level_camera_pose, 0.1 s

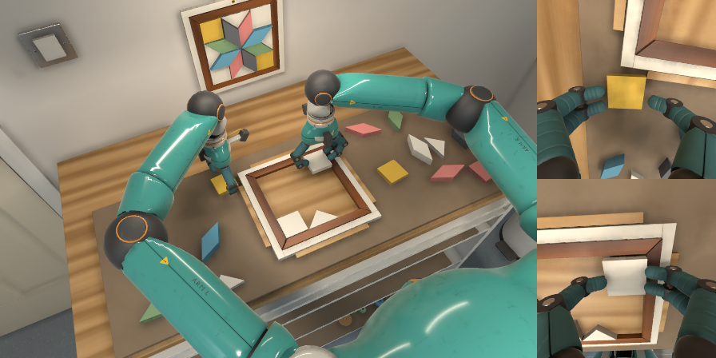R 81 738 591, 1 100 0, 92 -1 40, 46, tips 0 -33 130, 12 30 131, -12 30 131. L -155 739 544, 0 100 0, 48 0 -88, 55, tips 0 37 134, 12 -35 135, -12 -35 135. Base. Camera 778, -5 81 59, 100 6 0
R520685398501600500592499540046t500500500i500500500m500500500 L461685386500600500548500412055t500500500i500500500m500500500 B500500500

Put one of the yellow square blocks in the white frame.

R520686398501600500592499540031t500506497i500495498m500495498 L461688386500600500548500412055i500499500m500499500
